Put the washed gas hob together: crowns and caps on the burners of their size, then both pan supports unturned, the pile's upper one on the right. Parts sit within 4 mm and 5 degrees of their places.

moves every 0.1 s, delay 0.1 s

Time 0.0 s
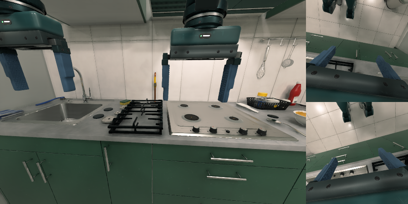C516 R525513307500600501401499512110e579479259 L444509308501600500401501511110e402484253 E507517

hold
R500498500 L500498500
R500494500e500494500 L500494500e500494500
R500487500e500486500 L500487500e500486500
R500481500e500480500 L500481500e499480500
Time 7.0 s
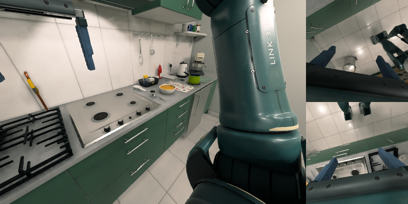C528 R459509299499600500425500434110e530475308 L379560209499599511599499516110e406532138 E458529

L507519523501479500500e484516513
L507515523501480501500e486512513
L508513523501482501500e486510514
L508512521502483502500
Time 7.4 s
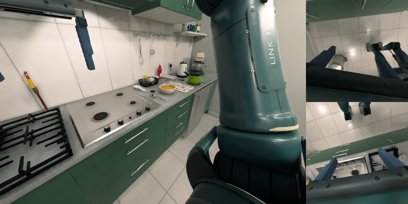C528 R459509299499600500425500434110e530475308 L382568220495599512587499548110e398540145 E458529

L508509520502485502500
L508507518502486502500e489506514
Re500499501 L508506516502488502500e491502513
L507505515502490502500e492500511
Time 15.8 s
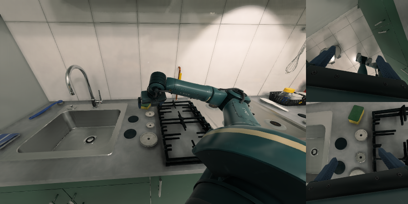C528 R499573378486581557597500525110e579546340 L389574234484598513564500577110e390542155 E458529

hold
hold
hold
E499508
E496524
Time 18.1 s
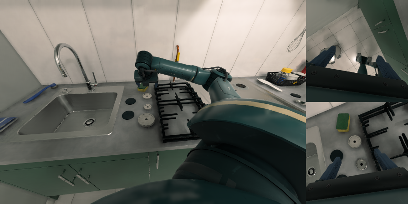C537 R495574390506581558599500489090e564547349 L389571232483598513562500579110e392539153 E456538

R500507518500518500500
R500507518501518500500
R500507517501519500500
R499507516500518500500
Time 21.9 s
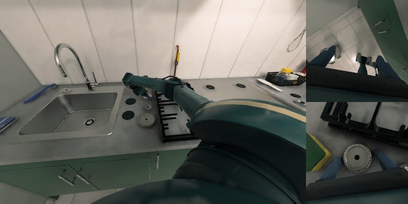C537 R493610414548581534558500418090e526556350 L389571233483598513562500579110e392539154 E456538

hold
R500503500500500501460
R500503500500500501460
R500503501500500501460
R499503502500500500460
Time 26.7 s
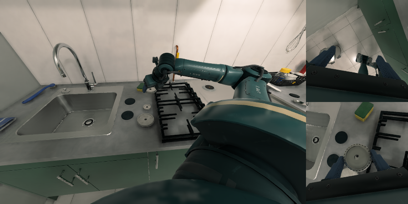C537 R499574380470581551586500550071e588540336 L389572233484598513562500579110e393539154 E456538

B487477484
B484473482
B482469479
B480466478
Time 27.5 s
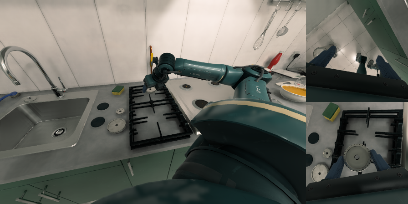C537 R499574380470581551586500550071e588540336 L389571232484598513562500579110e392539153 E456538

B479465477
B481468478
B483471480
B485475483
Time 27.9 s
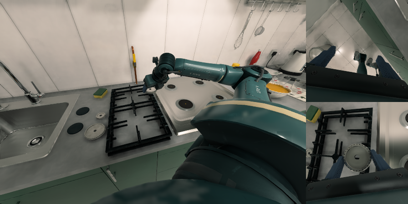C537 R499574380470581551586500550071e588540336 L389571232483598513562500579110e392539153 E456538

B488478486
B491483489
B494489492
B497495496
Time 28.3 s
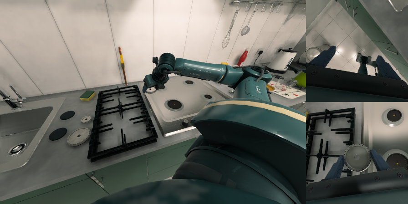C537 R499574380470581551586500550071e588540336 L389571232483598513562500579110e392539154 E456538

hold
hold
hold
hold
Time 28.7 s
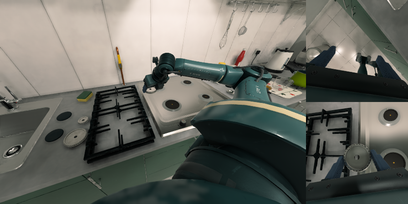C537 R499574380470581551586500550071e588540336 L389571232483598513562500579110e392539153 E456538

hold
E512500
E537500
E566500
E584500
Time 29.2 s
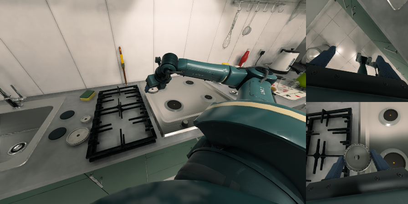C537 R510574379474581553590500544071e596540329 L389571241484598514568500574110e387539162 E461538

E580500
E555500
hold
hold
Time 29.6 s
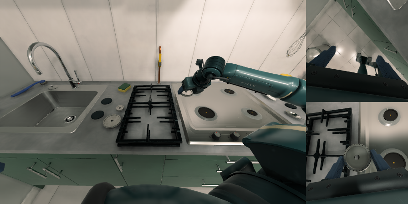C537 R552574371490581558599500516071e620540299 L397571273489598518586500551110e372539198 E477538

hold
hold
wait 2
R504503504500501500500
R509506510500503500500
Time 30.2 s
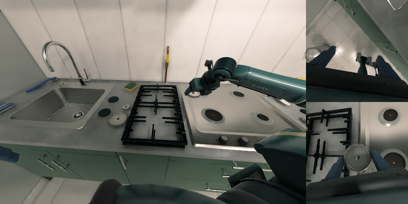C537 R557574369492581559599500512071e622540294 L398571277490598518588500548110e370539203 E479538

R518512520500506500500
R525518528500509500500
R531522534500511500500
R533523538500512500500
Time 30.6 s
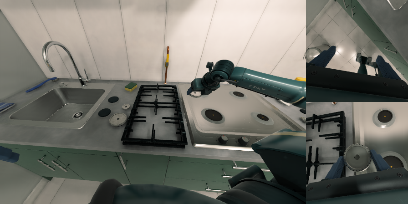C537 R564579377497581559600500504071e622540295 L398571277490598518588500548110e371539203 E479538

R535523540500512500500
R535523539500512500500
R534522536501512500500
R529520532501510499500
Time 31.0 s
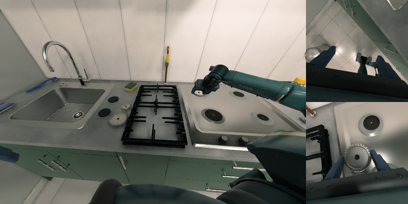C537 R580590395508581558599500485071e617544302 L398571277490598518588500548110e370539203 E479538

R521514523500507499500
R513508515500505500500
R506503507
hold
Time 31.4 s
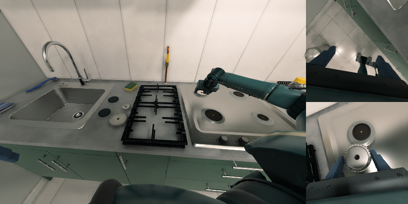C537 R589595403514581557597500475071e614546305 L398571277490598518588500548110e370539203 E479538

hold
R500499500
hold
R502500503
R504502507
R508504516
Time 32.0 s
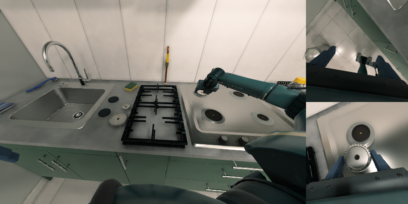C537 R589596404514581557597500475071e614546306 L398571277490598518588500548110e370539203 E479538

R514507526e487500515
R518510533e481503520
R520509538
R518511533
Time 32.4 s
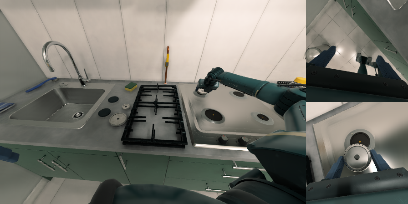C537 R595599415514581556597500476071e606548314 L398571277490598518588500548110e371539203 E479538

R513511524
R508511514
R504511507
R502511503
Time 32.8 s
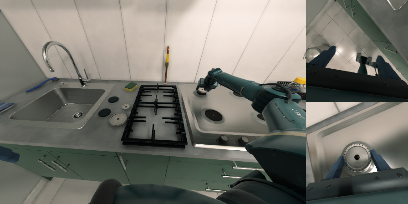C537 R600603424514581556597500476071e600550319 L398572277490598518588500548110e371539203 E479538

R500511502
R500508500
hold
hold
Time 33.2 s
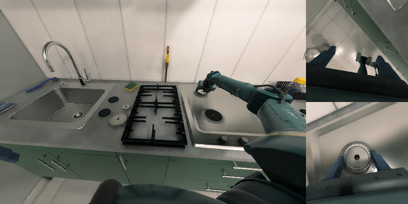C537 R601607425514581557597500476071e598552320 L398572277490598518588500548110e371539203 E479538

R500501500500500500519
hold
hold
hold
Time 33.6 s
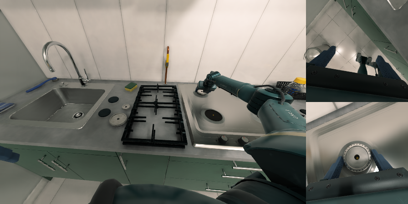C537 R601608425515581557597499476080e598552320 L398572277490598518588500548110e371539203 E479538

hold
hold
R500496500
R500490500
R495480499500499500500
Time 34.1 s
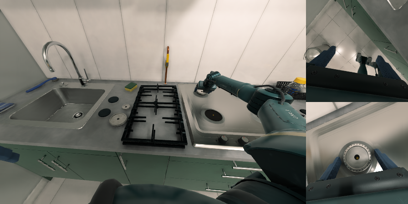C537 R600607425514581557597500476090e598552320 L398571277490598518588500548110e371539203 E479538

R486469496500497500500
R474462492500495500500
R464462488500493500500
R456468486500491500500
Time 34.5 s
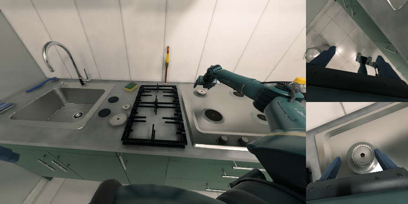C537 R595596423512581558598500479090e601547318 L398571277490598518588500548110e370539203 E479538

R451474485500490500500
R446482484500490500500
R444490483499491500500
R444496483499491500500e492497507
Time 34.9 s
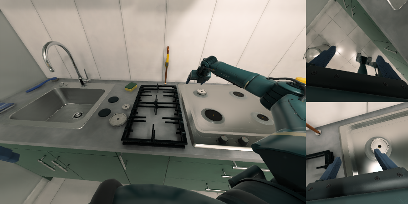C537 R574584417505581559600500493090e603544317 L398571277490598518588500548110e370539203 E479538

R443499483500491501500e492497506
R444500483500491501500
R443501482499491500500
R444501482500491500500
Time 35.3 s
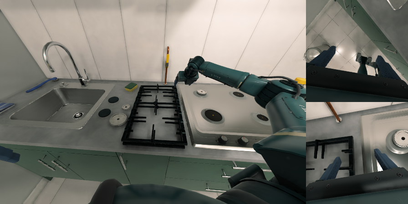C537 R548584409496581559600500507090e598544321 L398572277490598518588500548110e370539203 E479538

R443501483500491500500
R444500482500491500500
R443500482500490500500
R444500482500491500500e474498513
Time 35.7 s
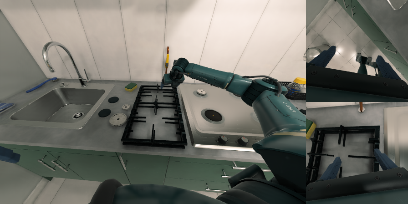C537 R527584403489581558598500518090e591545325 L398572277490598518588500548110e370539202 E479538

R444500483500491500500
R444499483500491500500
R444500482499491500500
R444500482500491501500
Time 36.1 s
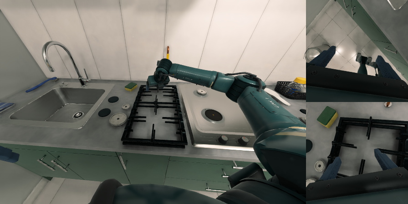C537 R503583396482581556595499531090e579544330 L398571277490598518588500548110e371539203 E479538

R444500482500491501500
R444501482500491500500
R444500483500491500500
R444500482500491500500e459498502
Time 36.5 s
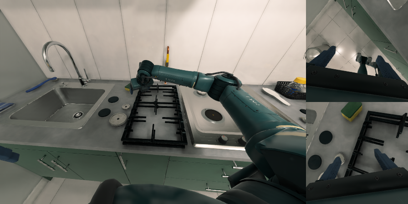C537 R479583388475581553590500544090e563545334 L398571277490598518588500548110e370539203 E479538

R444501482500491500500e457496500
R445506482500490500500
R446512482500490501500
R449520483500490501500
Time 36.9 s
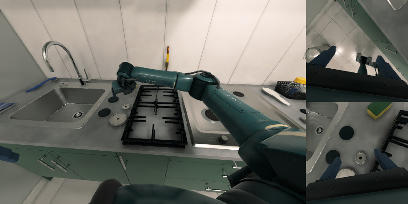C537 R456584381468581549583500555090e545544334 L398571277490598518588500548110e370539203 E479538

R452528484500491500500
R456533486500491500500
R462535488501492501500
R472531491501493501500
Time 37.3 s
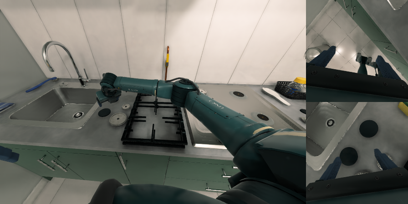C537 R435595374462581544575500566090e528550329 L398571277490598518588500548110e371539203 E479538

R482521494500495500500
R490511497
R496505499
hold
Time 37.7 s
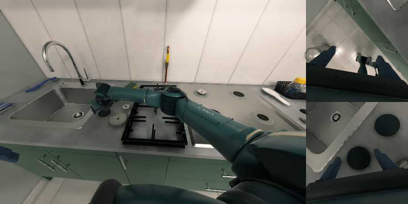C537 R426604371458581541570500571090e519554325 L398571277490598518588500548110e371539203 E479538

hold
hold
R501503500
R501507500
R500511501
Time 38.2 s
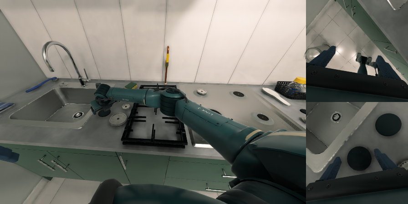C537 R426605371458581541570500571090e520555325 L398571277490598518588500548110e371539203 E479538

R500512501
R500512500
R500510500
R500505500
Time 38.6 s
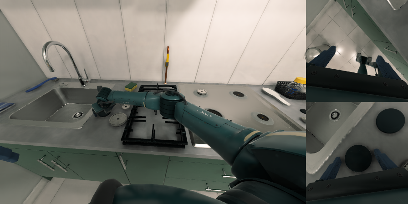C537 R426610372458581541570500571090e519557324 L398571277490598518588500548110e370539203 E479538

hold
hold
hold
R500502500499500501460
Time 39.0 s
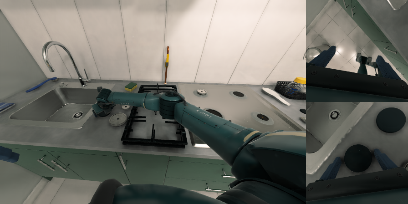C537 R426610372458581542570499571090e519557324 L398571277490598518588500548110e370539203 E479538

R500501500499500501460
R500501500499500500460
R498502498499499500460
R499502499500499500490
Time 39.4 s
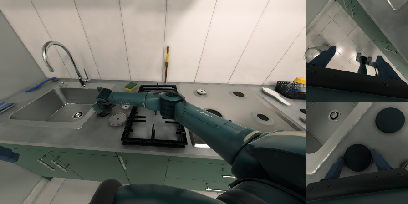C537 R426610372459581542570499571074e519557324 L398571277490598518588500548110e370539203 E479538

R500502500500500500490
R500501500499500500490
R500495500
R502487500
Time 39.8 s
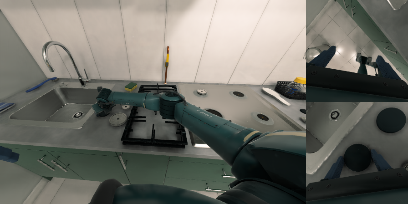C537 R426610372458581541570500572073e519557324 L398571277490598518588500548110e370539203 E479538

R508474503500502500500
R517464506500505500500
R528460509500507500500
R537460512500509500500
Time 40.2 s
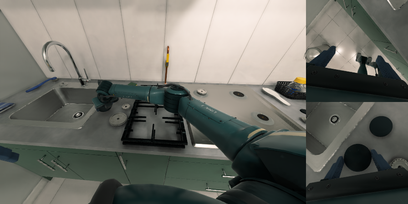C537 R433596374461581543574500567073e526551328 L398571277490598518588500548110e371539203 E479538

R543466514500511500500
R547471515500511500500
R551480516500511500500
R554488517500511500500
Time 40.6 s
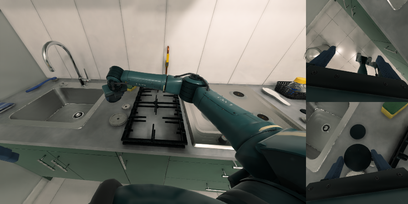C537 R452584380467581549583500555073e542545333 L398571277490598518588500548110e371539203 E479538

R556495517500511499500
R557498517500511499500
R556500517500511500500
R556501518500511500500
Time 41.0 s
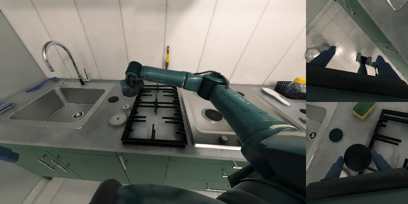C537 R473583386475581553590500543073e555545334 L398571277490598518588500548110e371539203 E479538

R555501517499510500500e538497495
R555500516499510500500
R556499517500510500500
R556500517500511499500
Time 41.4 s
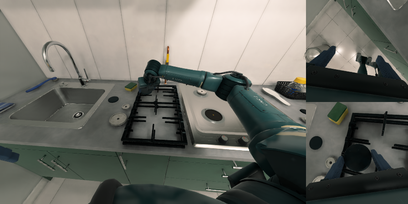C537 R496583393483581556596501529073e572544332 L398571277490598518588500548110e371539203 E479538

R556500517500511499500
R554500516500510500500
R556500516500510500500
R556500516500511500500
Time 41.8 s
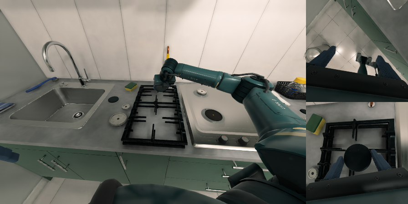C537 R519583399491581558599500514073e585544328 L398571277490598518588500548110e371539203 E479538

R556500517500511500500e523495488
R555500517500511500500
R555502517501511499500
R555506516500510499500
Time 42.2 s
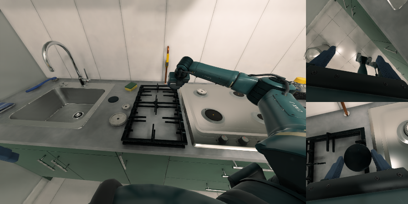C537 R543583406501581559600500498073e595543323 L398571277490598518588500548110e371539203 E479538

R555510515500510500500
R553513515500511500500
R548517514500510500500
R542518512500509500500
